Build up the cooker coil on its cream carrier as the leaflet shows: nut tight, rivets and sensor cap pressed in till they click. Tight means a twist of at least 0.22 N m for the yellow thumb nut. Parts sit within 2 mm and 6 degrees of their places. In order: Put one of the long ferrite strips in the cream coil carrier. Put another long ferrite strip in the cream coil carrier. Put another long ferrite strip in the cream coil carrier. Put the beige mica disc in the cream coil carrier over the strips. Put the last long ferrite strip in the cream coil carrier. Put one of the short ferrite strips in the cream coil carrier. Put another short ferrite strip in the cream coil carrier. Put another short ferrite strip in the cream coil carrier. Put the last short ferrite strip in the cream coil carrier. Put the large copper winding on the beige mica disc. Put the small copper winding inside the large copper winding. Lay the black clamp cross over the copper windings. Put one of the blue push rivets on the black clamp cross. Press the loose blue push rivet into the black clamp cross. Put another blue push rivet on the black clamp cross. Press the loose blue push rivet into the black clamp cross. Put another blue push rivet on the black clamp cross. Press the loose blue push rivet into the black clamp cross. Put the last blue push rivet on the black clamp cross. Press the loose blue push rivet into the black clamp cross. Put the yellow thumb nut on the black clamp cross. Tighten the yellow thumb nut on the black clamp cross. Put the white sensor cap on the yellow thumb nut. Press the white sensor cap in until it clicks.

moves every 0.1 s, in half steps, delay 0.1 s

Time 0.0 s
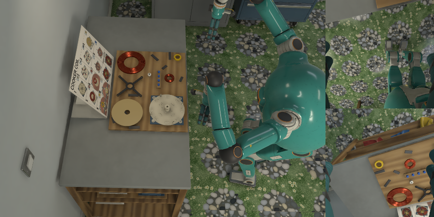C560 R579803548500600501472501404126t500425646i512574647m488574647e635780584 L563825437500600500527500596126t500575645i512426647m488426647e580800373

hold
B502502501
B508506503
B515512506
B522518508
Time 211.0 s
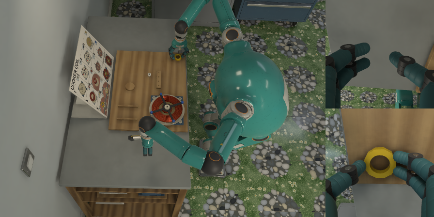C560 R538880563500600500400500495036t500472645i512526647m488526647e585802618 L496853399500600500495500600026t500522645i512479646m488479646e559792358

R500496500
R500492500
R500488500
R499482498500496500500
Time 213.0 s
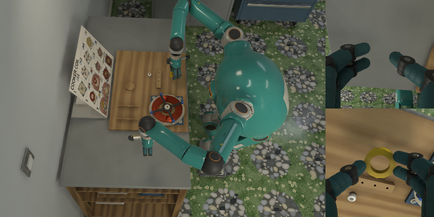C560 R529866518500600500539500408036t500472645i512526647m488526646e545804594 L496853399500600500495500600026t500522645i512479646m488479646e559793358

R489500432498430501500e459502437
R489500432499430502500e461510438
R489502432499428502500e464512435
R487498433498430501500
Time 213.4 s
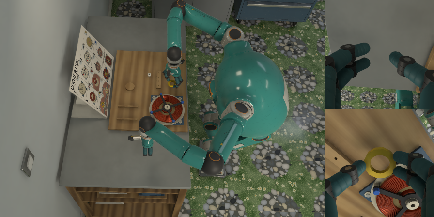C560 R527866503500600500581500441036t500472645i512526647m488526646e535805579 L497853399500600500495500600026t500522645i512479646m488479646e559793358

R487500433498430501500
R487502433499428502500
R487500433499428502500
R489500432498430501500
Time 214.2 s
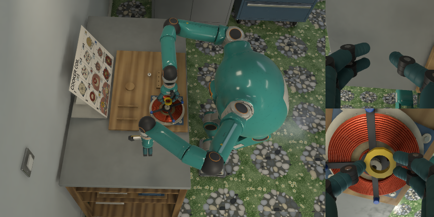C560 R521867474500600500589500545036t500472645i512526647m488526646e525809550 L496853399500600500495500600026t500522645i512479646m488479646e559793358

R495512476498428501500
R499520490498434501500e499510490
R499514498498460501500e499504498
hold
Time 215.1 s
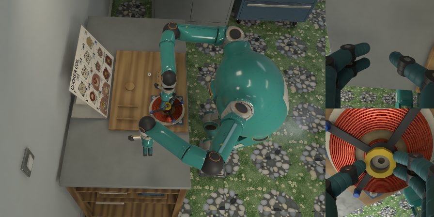C560 R520870470500600500555500584036t500472645i512526647m488526646e525812545 L496853399500600500495500600026t500522645i512479646m488479646e559793358

R503508503
R501510502
R500508500
R499506498
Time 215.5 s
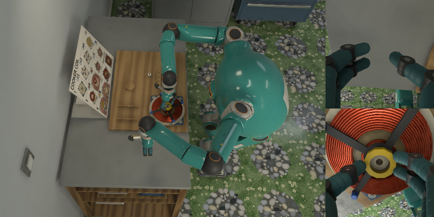C560 R521871470500600500555500583036t500472645i512526647m488526646e525813545 L496853399500600500495500600026t500522645i512479646m488479646e559793358

R500500500t500508498i500495498m500495499
Rt500506499i500496499m500496500
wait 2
Ri500496499
hold
R500500500500508500500
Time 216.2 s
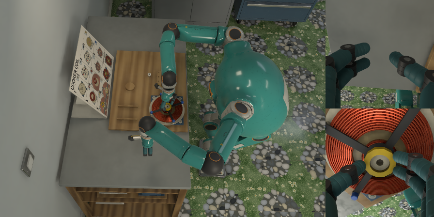C560 R521871470500600500555500584036t500472646i512525646m488526647e525813545 L496853399500600500495500600026t500522645i512479646m488479646e559793358

R500500500502546499500
R500500500502588499500
R500502500502608499500
R500502500502612499500e501492502
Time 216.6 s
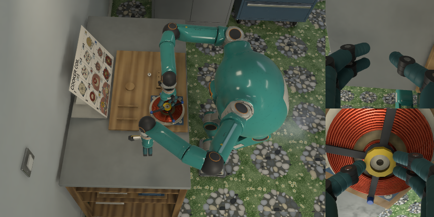C560 R521871470500600500586500551036t500472646i512525646m488526647e525813545 L496853399500600500495500600026t500522645i512479646m488479646e559793358

R500500500502612499500
R501500502501612498500
R501502502501612498500e501490504
R500502500502612499500
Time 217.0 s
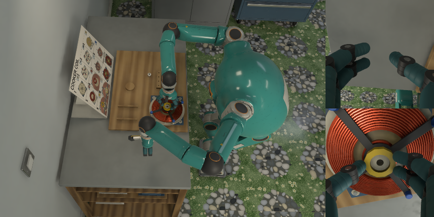C560 R521871470501600500595500468036t500472646i512525646m488526647e525812545 L496853399500600500495500600026t500522645i512479646m488479646e559793358

R500500500502612499500
R500502500502612499500
R500502500502612499500e501490504
R500502500500612500500
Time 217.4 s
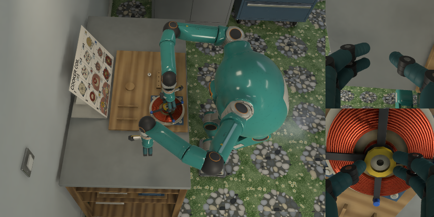C560 R521871470500600500539500408036t500473646i512525646m488526647e525810545 L496853399500600500495500600026t500522645i512479646m488479646e559793358

R500500500500612500500e502486499
R500500500501612498500
R500502500501612498500
R500502500502612499500t500506498m500494498
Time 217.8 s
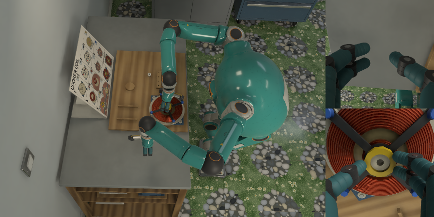C560 R521871470500600500456500410035t500473646i512525646m488526647e525807545 L497853399500600500495500600026t500522645i512479646m488479646e559793358

R500502500502612499500e502486499
R500502500502612499500
R500502500502612499500
R500502500502612499500e502486501
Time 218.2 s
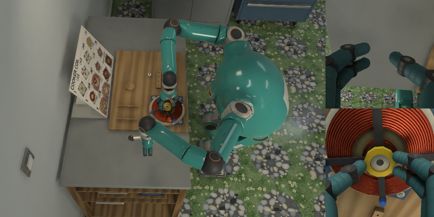C560 R521871470500600500403500474035t500473645i512525646m488525647e525805545 L497853399500600500495500600026t500522645i512479646m488479646e559793358

R501502502500612500500
R501502502502612499500
R500502500501614498500e503486495
R500502500501612498500
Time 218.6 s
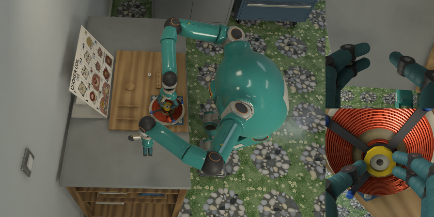C560 R521871470500600500417500556034t500474645i512525646m488525646e526802544 L497853399500600500495500600026t500522645i512479646m488479646e559793358

R500502500502612499500
R500502500502604499500e503482497
R500502500500564500500
R501502502500522500500
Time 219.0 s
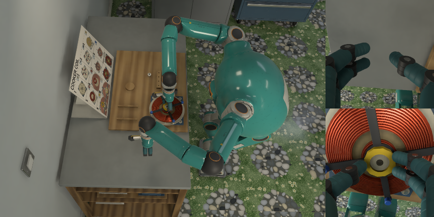C560 R521871470500600500480500598033t500474645i512524646m488525646e527798543 L497853399500600500495500600026t500522645i512479646m488479646e559793358

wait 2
R500504500
R499506498t500502500i500500501m500499500
R499506498500494500500t500497500i500505500m500504500
R501506498500480500500t500493501i500507501m500507501
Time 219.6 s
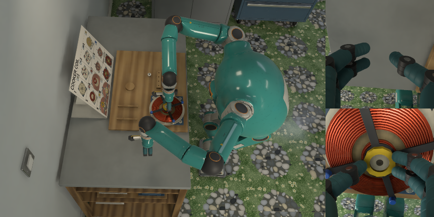C560 R521871470500600500485500599033t500474645i512524646m488524646e527798543 L497853399500600500495500600026t500522645i512479646m488479646e559793358

R502506499500444500500t500493500i500507500m500507500
R500504500500408500500t500494500i500506500m500507500
R500500500498392501500t500497500i500503500m500503500e497512505
R500500500498390501500t500499500i500501500
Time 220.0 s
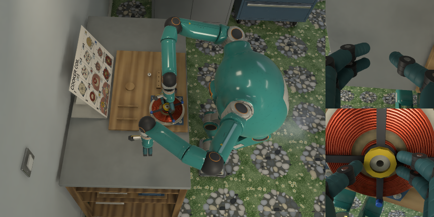C560 R521872470500600500447500585047t500467645i512531646m488531647e526801543 L496853399500600500495500600026t500522645i512479646m488479646e559793358

R500500500499390502500t500501500
R500500500498390501500t500501500m500499500e499510502
R501500502498392501500
R501500502498392501500
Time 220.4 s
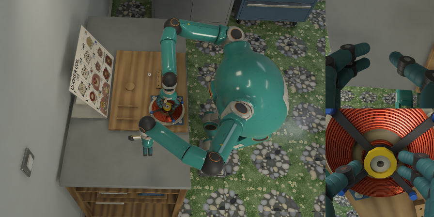C560 R521872470500600500402500518049t500467645i512532646m488533647e526803544 L496853399500600500495500600026t500522645i512479646m488479646e559793358

R501502502498390501500
R500500500498390501500e499508502
R498500501499392502500
R498498501499392502500
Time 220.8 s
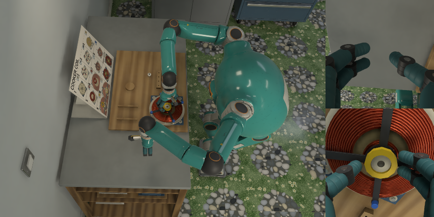C560 R521872470500600499421500439048t500467645i512532646m488532647e525806545 L496853399500600500495500600026t500522645i512479646m488479646e559793358

R498500501500390500500
R498500501500390500500e499506498
R500500500498390501500
R500500500498390501500
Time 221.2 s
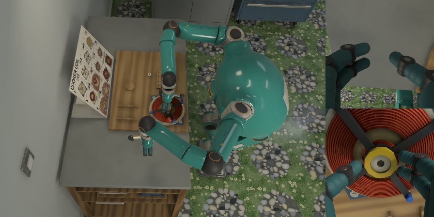C560 R521872470500600500502500400048t500467645i512532646m488532647e525809545 L496853399500600500495500600026t500522645i512479646m488479646e559792358

R500502500498392501500e499506496
R498500499499392502500
R498500499499390502500
R499500498498390501500
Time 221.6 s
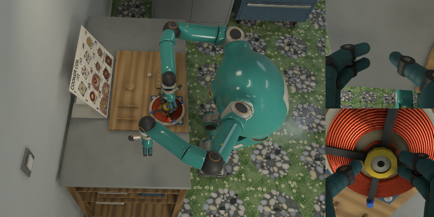C560 R520872470500600500568500427048t500467645i512532646m488532647e525810545 L496853399500600500495500600026t500522645i512479646m488479646e559793358

R499500498498392501500e499504498
R499500498499392502500
R499500498499390502500
R501500498500390500500e499506498
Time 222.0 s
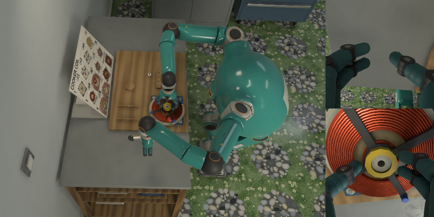C560 R520872470500600500600500501048t500467645i512532646m488532647e525812545 L496853399500600500495500600026t500522645i512479646m488479646e559793358

R502500499500392500500
R502500499499392502500e500502500
R500502500498390501500
R500502500498398501500
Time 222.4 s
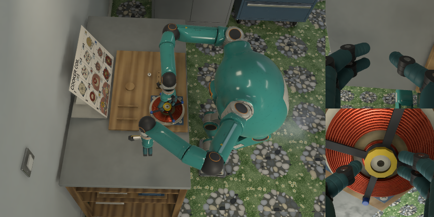C560 R521872470500600500566500575048t500467645i512532646m488532647e524813545 L496853399500600500495500600026t500522645i512479646m488479646e559793358

R502502499498438501500
R500500500500478500500
hold
hold
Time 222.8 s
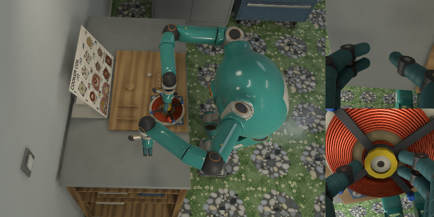C560 R521873470500600500522500597048t500467645i512532646m488532647e524815545 L496853399500600500495500600026t500522645i512479646m488479646e559793358

Rt500504500i500496500m500496500
R500500500500504500500t500505500i500495500m500495500
R500500500500506500500m500495500
R500500500500512500500t500505500i500495500m500495500
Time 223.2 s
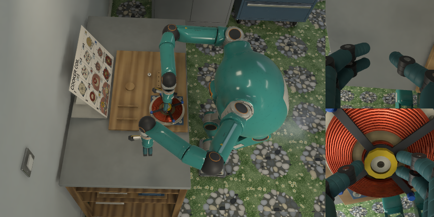C560 R521873470500600500524500597042t500470645i512529646m488529647e524815545 L496853399500600500495500600026t500522645i512479646m488479646e559793358

R500500500500550500500t500500501i500495500m500500499e501492502
R500500500502590499500t500501500i500499500m500498500
R498500501502606499500t500505498i500497499m500496499
R498502501502610499500t500508498i500496499m500494499e501492502
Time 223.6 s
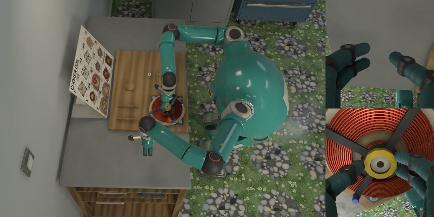C560 R521873470500600500566500575040t500471646i512527647m488529647e524814545 L496853399500600500495500600026t500522645i512479646m488479646e559793358

R500500500502610499500t500508498i500495499m500493499
R500500500502610499500m500494499
R501500502500610500500i500494499m500493499
R501500502500610500500t500508497m500493498e501490504
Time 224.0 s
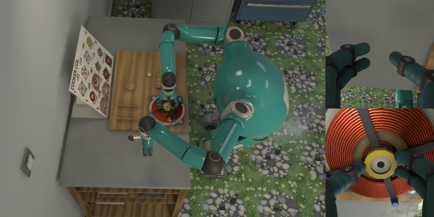C560 R520873470500600500600500502038t500472645i512527647m488528647e525813545 L496853399500600500495500600026t500522645i512479646m488479646e559793358

R500500500501610498500t500509497i500493498m500492498
R500500500501608498500
R501500502502610499500t500509498e501492502
R501500502502610499500
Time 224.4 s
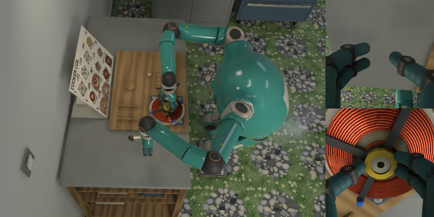C560 R521873470501600500569500427038t500473645i512527646m488528646e525811545 L496853399500600500495500600026t500522645i512479646m488479646e559793358

R500500500502610499500
R500500500502610499500e501488498
R502500499502610499500
R502500499500610500500
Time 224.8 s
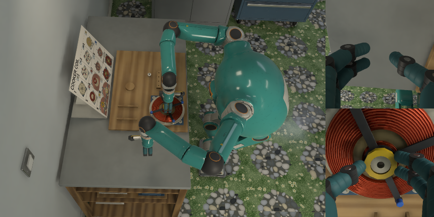C560 R521873470500600500492500400038t500472645i512527646m488528646e525809545 L497853399500600500495500600026t500522645i512479646m488479646e559793358

R500500500499610498500e501492504
R500500500501610498500
R502500499502610499500
R502500499502610499500e502486499
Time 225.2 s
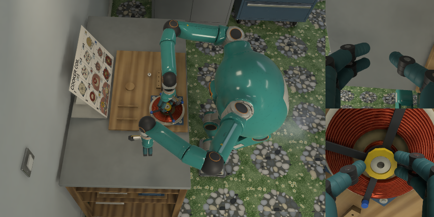C560 R521873470500600500415500448038t500472645i512527646m488528646e525807545 L496853399500600500495500600026t500522645i512479646m488479646e559793358

R500500500501612498500
R500500500501610498500
R500500500502610499500e503484495
R500500500502610499500
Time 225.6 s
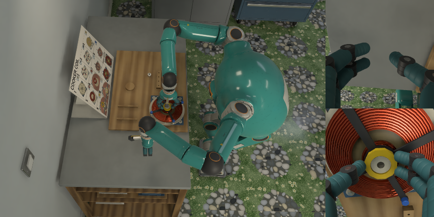C560 R521873470500600500402500519038t500473645i512527646m488528646e525805544 L496853399500600500495500600026t500522645i512479646m488479646e559793358

R500500500502610499500
R500500500500608500500
R500500500500610500500e503482497
R500500500501602498500
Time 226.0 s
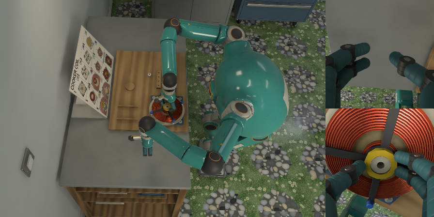C560 R521873470499600500448500586038t500472645i512527646m488528646e526802544 L496853399500600500495500600026t500522645i512479646m488479646e559792358

R500500500501562498500
R500498500500522500500
Rt500507498i500495499m500494499
Rt500506498i500496499m500496499
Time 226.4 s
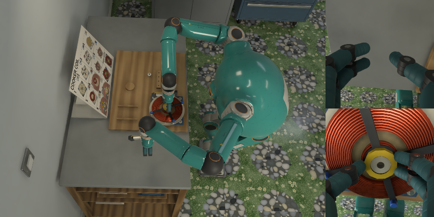C560 R521873470500600500485500599038t500472645i512527646m488528646e526800543 L496853399500600500495500600026t500522645i512479646m488479646e559793358

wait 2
Rt500503500i500498500m500498500
R502496499t500500501i500499500m500499500
R502494499500494500500t500498500i500501500m500501500
R502496499500480500500t500497500i500503500m500503500
R502498499498446501500i500503500m500503500e500500500
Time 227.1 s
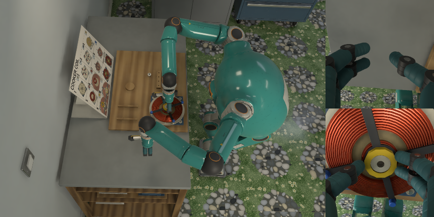C560 R521872470500600500478500597042t500470646i512529647m488529647e526800543 L496853399500600500495500600026t500522645i512479646m488479646e559793358

R500500500498410501500t500498500
R501500502498394501500
R501500502498392501500t500499500e497514505
R501500502499390502500t500499500i500501500
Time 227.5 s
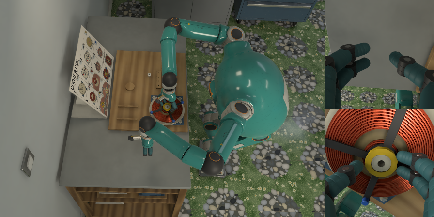C560 R521872470500600499424500564045t500468646i512531647m488531647e526802544 L496853399500600500495500600026t500522645i512479646m488479646e559793358

R501500502499390502500t500499500
R500500500500390500500t500499500i500501500e498510501
R500500500500392500500
R500500500498392501500m500501500
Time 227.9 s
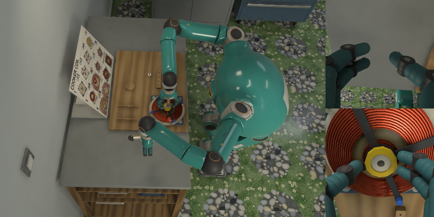C560 R521872470500600500401500486047t500468646i512531647m488531647e525805545 L496853399500600500495500600026t500522645i512479646m488479646e559793358

R499500502498390501500e499510502
R499500502499390502500
R498500501499390502500
R500500500498390501500e499510502
